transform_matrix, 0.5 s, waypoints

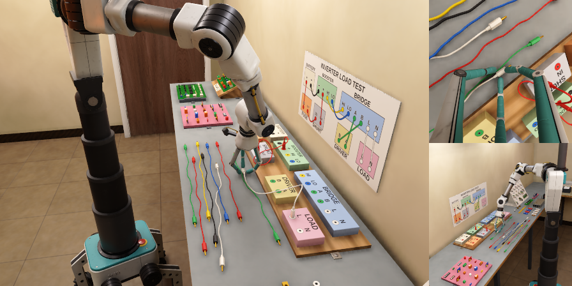R 472 -300 19, 12 28 -95, 98 10 16, 22, tips 0 -18 200, 15 9 199, -15 9 199. Base. Camera -107 -1194 703, 40 79 -47, 89 -46 -2
matrix: -0.139 0.983 0.124 0.472 0.954 0.099 0.283 -0.300 0.266 0.157 -0.951 0.019; gripper: 0.022; thumb: 0.000 -0.018 0.200; index: 0.015 0.009 0.199; middle: -0.015 0.009 0.199
base: 0.000 0.000 0.000

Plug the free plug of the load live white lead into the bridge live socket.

matrix: -0.139 0.983 0.123 0.474 0.954 0.099 0.281 -0.293 0.264 0.156 -0.952 0.011; gripper: 0.023; index: 0.015 0.009 0.200; middle: -0.016 0.009 0.199
